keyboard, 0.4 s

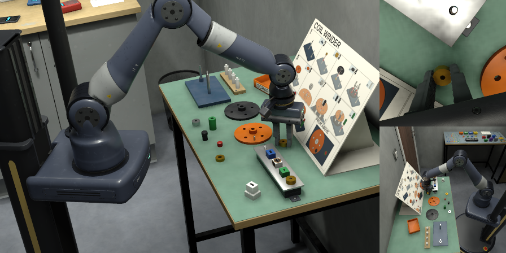R 168 951 1500, 0 100 0, -92 0 38, 23. Base. Camera 968, -5 50 86, 99 10 0

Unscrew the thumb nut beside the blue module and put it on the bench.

> f2 x23
